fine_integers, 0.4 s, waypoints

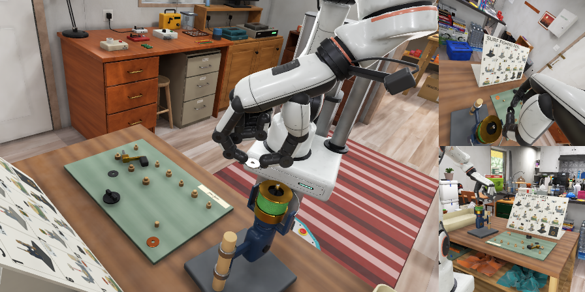R 603 4 234, 1 -1 -100, 35 -94 1, 7, tips 25 45 155, 25 84 157, 9 64 89, -15 61 80, -31 59 73. Base. Camera 1015 96 520, -79 -30 -53, -43 89 15
60329,421,23438,30829,5518,58,745,2476,4527,15502,2524,8426,15701,944,6378,8874,-1457,6075,7982,-3109,5947,7253,0,0,0

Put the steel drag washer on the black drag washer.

60690,5414,24749,30918,5588,-22,0,2543,5211,15212,2622,7784,15349,943,6406,8954,-1491,6123,7950,-3044,5938,7248,-1,-1,-1
